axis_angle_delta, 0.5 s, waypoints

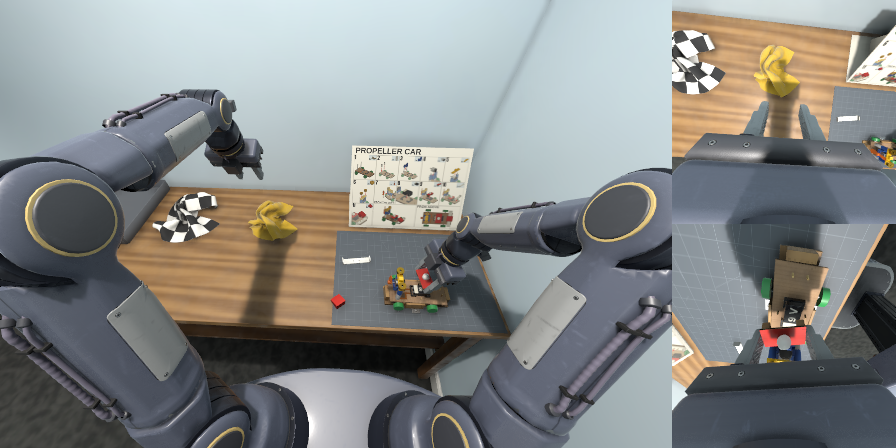R 417 -231 97, 1 27 -96, -98 -20 -7, 58. L 568 253 331, 41 0 -91, 0 -100 0, 43. Base. Camera 51 3 728, 67 3 -75, 5 -100 0

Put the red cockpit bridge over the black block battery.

right position: -1.1 0.0 -2.3; rotation: 0.14 0.34 -0.93 11.7; gripper: 5.6
left position: 0.0 0.0 0.0; rotation: -0.79 0.61 0.02 0.1
